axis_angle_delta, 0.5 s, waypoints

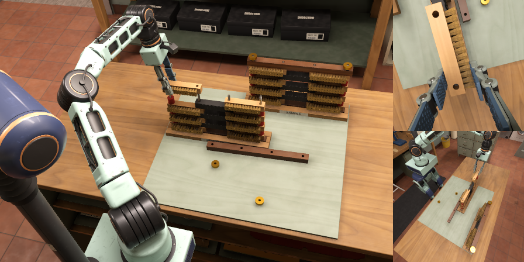R 609 123 1084, -2 -19 -98, -100 0 3, 39. Base. Camera -403 -382 2131, 60 26 -76, 27 -96 -11

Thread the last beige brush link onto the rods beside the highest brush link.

position: 0.0 0.0 -1.5; rotation: -0.73 -0.03 0.69 0.5; gripper: 3.0
base: 0.0 0.0 0.0
